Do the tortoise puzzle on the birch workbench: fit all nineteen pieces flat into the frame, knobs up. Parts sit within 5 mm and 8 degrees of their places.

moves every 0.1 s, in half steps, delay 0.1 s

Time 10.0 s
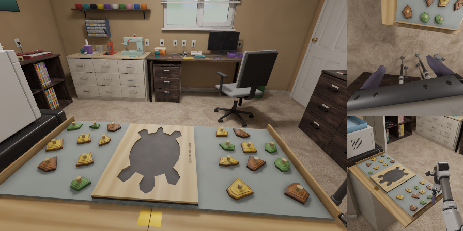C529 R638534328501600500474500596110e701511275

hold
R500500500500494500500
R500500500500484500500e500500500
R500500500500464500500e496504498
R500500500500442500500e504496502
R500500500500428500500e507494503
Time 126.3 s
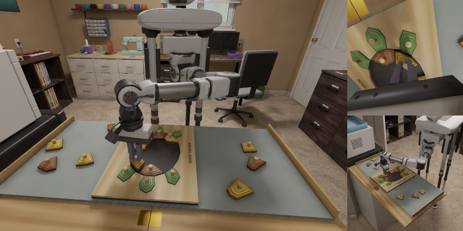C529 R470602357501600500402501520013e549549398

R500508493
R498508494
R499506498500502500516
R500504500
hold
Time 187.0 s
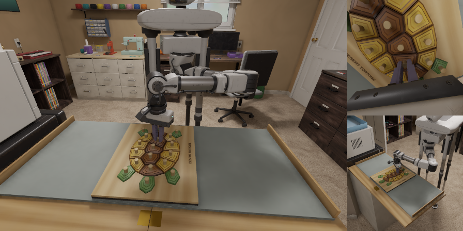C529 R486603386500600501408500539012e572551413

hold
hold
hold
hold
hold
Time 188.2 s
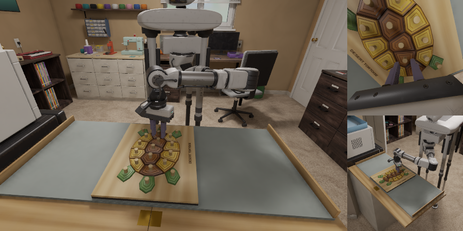C529 R487594387500600501408500538029e572546413

R510398541500500500540e508418531
R515398557502500499540e515412543
R518406569502500499540
R517428568502500499540
R516450559500500500540
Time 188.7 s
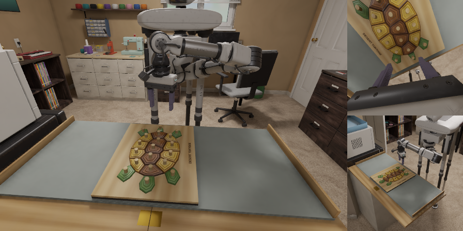C529 R490570401501600501408500538085e575529422

R511474540
R509492525
R503500512
hold
hold
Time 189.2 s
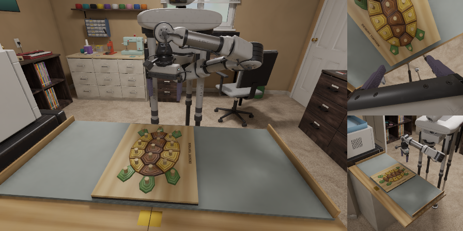C529 R492566407501600501408500538110e578528425

hold
hold
hold
hold
hold
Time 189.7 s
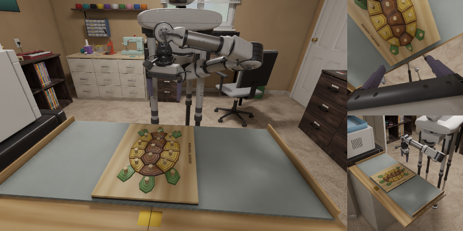C529 R492567407501600501408500538110e578528425

hold
hold
hold
hold
hold
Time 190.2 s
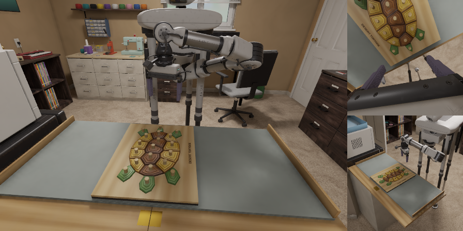C529 R492567407501600501408500538110e578528425

done
